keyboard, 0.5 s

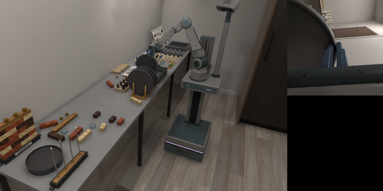R 56 624 1834, -39 -1 -92, 1 -100 0, 5. Base. Camera 980, 2 50 87, 100 -3 0

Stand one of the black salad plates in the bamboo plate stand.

> a2 f12 s4 x5
